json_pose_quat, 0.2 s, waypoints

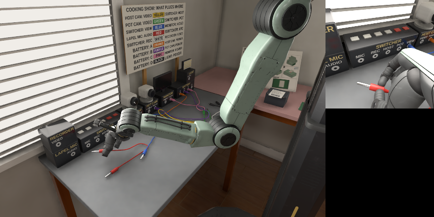R 583 280 50, 30 38 -88, 61 -78 -13, 0, tips 22 43 128, 25 68 130, 8 54 76, -14 52 68. Base. Camera 24 727 635, 46 -75 -48, -85 -53 1
{"arm": {"position": [0.583, 0.280, 0.050], "rotation": [0.139, -0.921, -0.300, -0.206], "gripper": 0.000, "thumb": [0.022, 0.043, 0.128], "index": [0.025, 0.068, 0.130], "middle": [0.008, 0.054, 0.076], "ring": [-0.014, 0.052, 0.068]}, "base": [0.000, 0.000, 0.000]}

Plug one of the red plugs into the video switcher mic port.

{"arm": {"position": [0.598, 0.281, 0.050], "rotation": [0.126, -0.950, -0.191, -0.213], "thumb": [0.025, 0.065, 0.115], "index": [0.029, 0.046, 0.116], "middle": [0.008, 0.053, 0.076], "ring": [-0.014, 0.051, 0.068]}}
